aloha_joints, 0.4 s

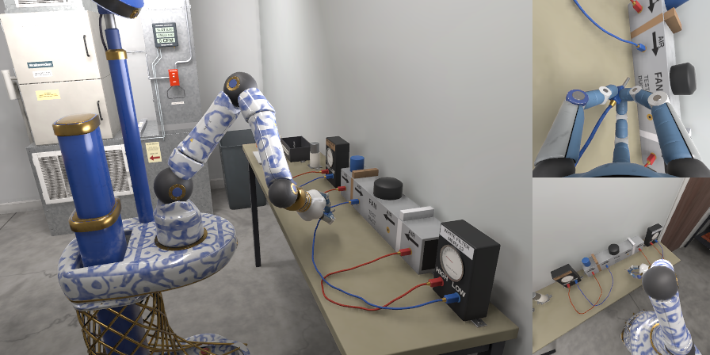R joints -13 37 -56 130 -81 -81 94, 505 -60 85, 64 53 -55, 76 -49 42, 7, tips 0 -14 145, 5 3 142, -12 8 145. Torso joints 462. Base. Camera 165 -1058 610, 15 92 -36, 98 -18 -5
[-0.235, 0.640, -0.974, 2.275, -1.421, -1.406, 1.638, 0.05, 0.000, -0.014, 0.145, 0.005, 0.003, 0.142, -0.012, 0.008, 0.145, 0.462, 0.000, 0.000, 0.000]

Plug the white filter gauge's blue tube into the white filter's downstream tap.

[-0.320, 0.620, -1.000, 2.372, -1.095, -1.202, 1.724, 0.00, 0.000, 0.000, 0.138, -0.004, -0.002, 0.136, 0.003, -0.007, 0.133, 0.462, 0.000, 0.000, 0.000]
